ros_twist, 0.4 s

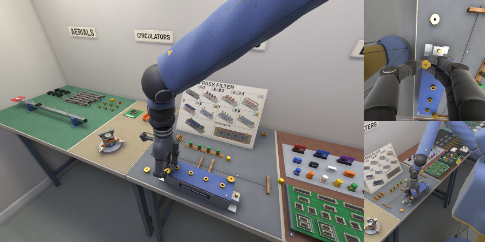R 489 207 86, 0 0 -100, 100 -5 0, 11, tips 0 -17 177, 15 17 178, -15 17 178. Camera 139 27 577, 78 27 -57, 32 -95 0

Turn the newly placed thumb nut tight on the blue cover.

twist: {linear: {x: 0.004, y: 0.006, z: 0.000}, angular: {x: 0.00, y: 0.01, z: -1.88}}
gripper: {position: 0.000}
thumb: {thumb_x: 0.000, thumb_y: 0.010, thumb_z: -0.005}
index: {index_x: 0.000, index_y: -0.008, index_z: -0.003}
middle: {middle_x: 0.000, middle_y: -0.007, middle_z: -0.002}
